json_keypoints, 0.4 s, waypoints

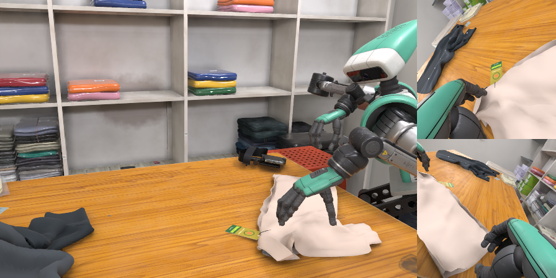R 300 164 126, -1 28 -96, 81 57 16, 28, tips 15 25 124, 21 69 125, 4 68 125, -12 69 122, -28 71 109. L 277 625 75, -1 4 -100, -96 -28 0, 96, tips 15 12 123, 21 -101 126, 4 -106 125, -13 -106 122, -27 -101 104. Camera 172 1434 484, 39 -88 -27, -91 -41 1
{"right": {"points": [301.1, 129.5, 241.5, 280.7, 150.0, 122.6, 319.7, 177.3, 130.4], "thumb": [15.1, 25.2, 124.4], "index": [21.2, 68.6, 125.3], "middle": [3.7, 68.4, 125.2], "ring": [-12.5, 68.6, 121.7], "little": [-27.7, 70.6, 109.5]}, "left": {"points": [278.0, 620.4, 194.6, 221.4, 609.0, 74.5, 332.7, 641.8, 75.0], "thumb": [14.8, 11.6, 123.0], "index": [21.1, -101.4, 125.6], "middle": [4.2, -106.2, 125.2], "ring": [-12.7, -106.2, 122.0], "little": [-27.2, -100.9, 104.2]}}

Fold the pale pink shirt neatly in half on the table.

{"right": {"points": [301.0, 129.9, 241.3, 280.6, 150.3, 122.3, 319.6, 177.6, 130.1], "thumb": [15.2, 25.0, 124.9], "index": [21.1, 69.2, 125.4], "middle": [3.7, 68.3, 125.3], "ring": [-12.4, 69.4, 122.1]}, "left": {"points": [237.2, 611.4, 230.3, 182.6, 614.3, 108.8, 298.5, 618.9, 112.2], "thumb": [14.9, 12.0, 122.8], "index": [21.3, -105.5, 123.6], "middle": [3.9, -106.6, 125.1], "ring": [-12.6, -106.6, 122.1], "little": [-27.9, -104.6, 102.3]}}
